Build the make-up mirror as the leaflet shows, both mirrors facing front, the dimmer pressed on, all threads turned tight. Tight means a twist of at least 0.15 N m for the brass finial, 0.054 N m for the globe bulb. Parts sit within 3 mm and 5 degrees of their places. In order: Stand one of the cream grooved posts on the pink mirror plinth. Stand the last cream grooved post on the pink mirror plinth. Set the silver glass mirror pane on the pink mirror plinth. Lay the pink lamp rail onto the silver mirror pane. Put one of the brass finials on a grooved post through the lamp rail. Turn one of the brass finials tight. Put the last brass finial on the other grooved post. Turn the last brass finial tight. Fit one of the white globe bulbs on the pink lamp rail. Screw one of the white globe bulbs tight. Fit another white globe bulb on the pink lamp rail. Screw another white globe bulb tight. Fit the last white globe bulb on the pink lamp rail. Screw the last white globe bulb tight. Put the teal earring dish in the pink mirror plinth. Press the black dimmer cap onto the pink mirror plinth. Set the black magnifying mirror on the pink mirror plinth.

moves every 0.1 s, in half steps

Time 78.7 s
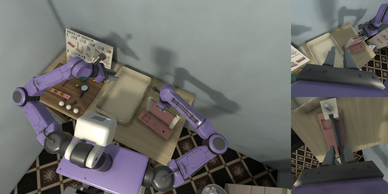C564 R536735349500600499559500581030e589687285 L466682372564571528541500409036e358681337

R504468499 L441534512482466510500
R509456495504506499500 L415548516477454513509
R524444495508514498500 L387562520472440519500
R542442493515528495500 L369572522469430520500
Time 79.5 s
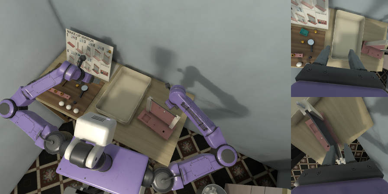C564 R549722348507599515580486559030e595682271 L431702378528589537588491454060e346684321

R619526518547574502500 L357580523489422520500
R620538522549570504500 L357580523495424518500
R618550522549566508500 L357582523500424519500
R613558520547560509500 L357582523503426518500
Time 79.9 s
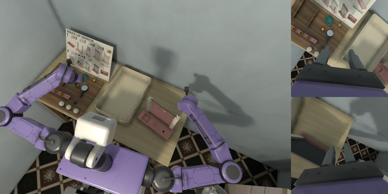C564 R570726351517591537596477513030e599687255 L406716383501593538600499500060e341688312

R610564516543554512500 L358584523508428519500
R609568512541548512500 L361584524510430518500
R605572507540540513500 L363588524514432519500
R601574500535536512500 L365588523516434518500e492502481
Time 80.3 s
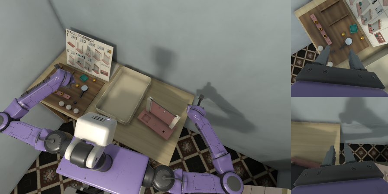C564 R589737354526581553596485475030e599691243 L381730387476590536590508542060e338690305

R589570496531528511500 L367592522520436519500e496502489
R575560492524522509500 L371594523522440518500
R556546491517514507500 L375598524525444520500
R537532491512510505500 L384598523526448517500
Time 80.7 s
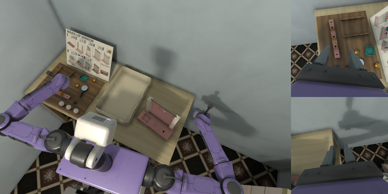C564 R604749353530573561591498458030e598692238 L358746391453582532567509574060e338691304

R519518494 L396594522526456515500
L414586518521464514500
L437566513516474512500
L459548511511482507500
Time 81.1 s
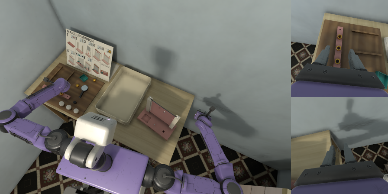C564 R608752352531571563589501455030e598692236 L339764394437572528542502591060e340693309

L479526507508492504500
L492510502
hold
hold
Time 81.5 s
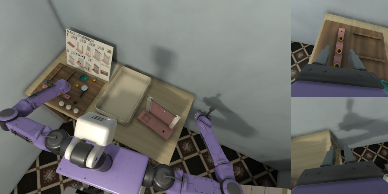C564 R608752352531571563589501455030e598692237 L337767395435570528539500592060e340693311

hold
R501500502
R501500504 L501500502
hold
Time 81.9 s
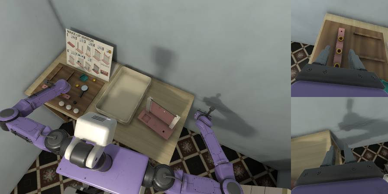C564 R608752353531571563589501455030e598692237 L337767395435570528539500592060e340693311

L501500502
hold
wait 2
L498506501
L494514502
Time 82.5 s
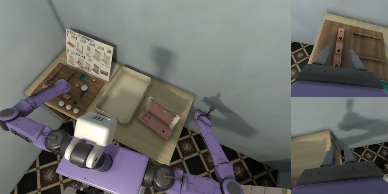C564 R608752353531571563589501455030e598692237 L337768395435570528539500592060e341693311

L490528503499500498500
L487538506
L483546507499498498500
L483548507
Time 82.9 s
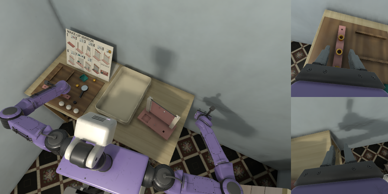C564 R608752353531571563589501455030e598692237 L334774397435571527538500592060e342694314

L485544507
L487538506
L491526505
L492518502
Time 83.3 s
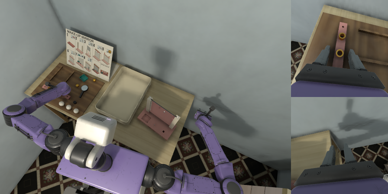C564 R608752353531571563589501455030e598692237 L332781398435571527538500592060e343695317

hold
L498504501
hold
L500500500500500500460
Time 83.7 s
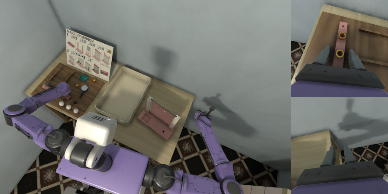C564 R608752353531571563589501455030e598692237 L332782398435571527538500592060e344696317

L502500499500500500460
L502500499500500500460
L500500500500500500470
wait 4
L500492500
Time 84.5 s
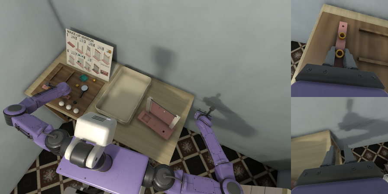C564 R608752353531571563589501455030e598692237 L332782398435571527538500592029e344696318

L503482501
L508462504497502499500
L516444505494506500500
L533422511485512498500
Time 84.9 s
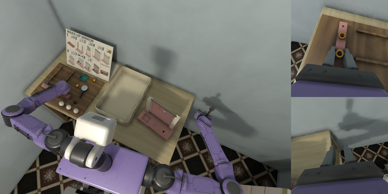C564 R608752353531571563589501455030e598692237 L332778398436572527539500592029e343695316

L553406515478518496500
L579398519467528495500
L598396518460534493500
L613400513456540493500
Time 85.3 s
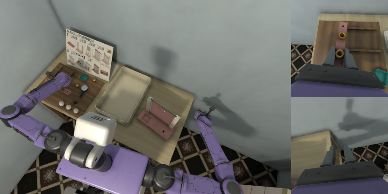C564 R608752353531571563589501455030e598692237 L345760401441578523553515584029e343692316

Re498500501 L624404510455544489500e521490542
L632412501454548487500
L637418497456550486500
L640422492458552486500
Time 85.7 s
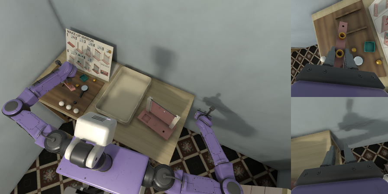C564 R608752353531571563589501455030e598692237 L367744402453587516575530559029e347690323

L643426487459554483500
L646430484459554481500
L647434480461556481500
L648436479464558480500
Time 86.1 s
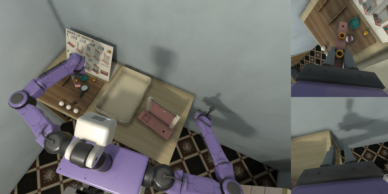C564 R608752353531571563589501455030e598692237 L388733400464593508590532529029e355685333

L649440475468560477500
L651442472470560476500e562476550
L652444470471562473500
L651448468473562473500
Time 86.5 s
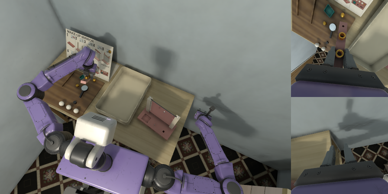C564 R608752353531571563589501455030e598692237 L414722395478598500597521489029e365680342

L653452467476564470500
L654454465478564469500
L655456460481564466500
L655460458482564464500
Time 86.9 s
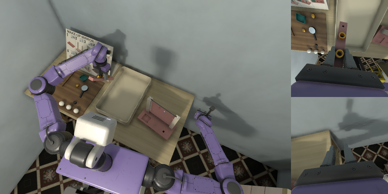C564 R608752353531571563589501455030e598692237 L444713389496599489584498446029e379676349

L654462457486564462500e585508532
L655466454489566459500
L655470452491566459500
L656472450495564456500
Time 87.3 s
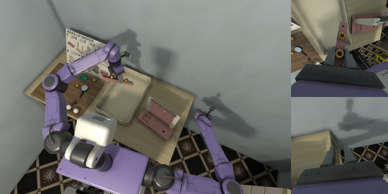C564 R608752353531571563589501455030e598693237 L471706381512597480554477419029e393678354

L655476448498564454500
L656482443502564451500
L655488439504564451500
L652496436507562450500e590546501
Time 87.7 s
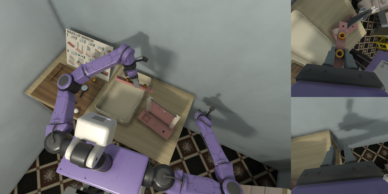C564 R608752353531571563589501455030e598693237 L498703372529592472511468406029e409681356

L649504433509562447500e587548496
L643516427512560444500e580560494
L635526423514558443500
L619540419517552447500
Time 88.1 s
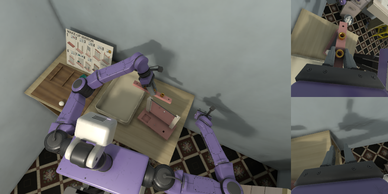C564 R608752353531571563589501455030e598692237 L523704359545582464466478408029e424690355

L598548426516544451500
L573552438513534460500
L548548454510522472500
L525538471505512484500
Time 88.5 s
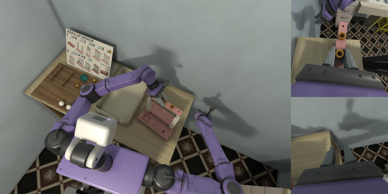C564 R608752353531571563589501455030e598692237 L537712349554573459444495417029e430700353

L510528486
L503516495
L500510500499502498500
hold
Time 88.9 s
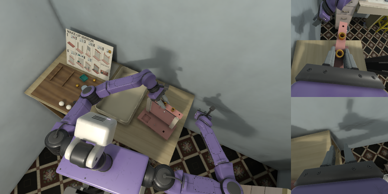C564 R608752353531571563589501455030e598692237 L539717346557571458441500419029e430704352

L498502501500500500500
hold
hold
hold
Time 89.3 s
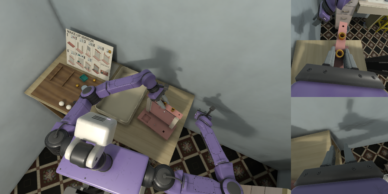C564 R608752353531571563589501455030e598692237 L539717346556571458441500419029e430704352

hold
L503502501499500498500
L503506501
L503510501
L500512500
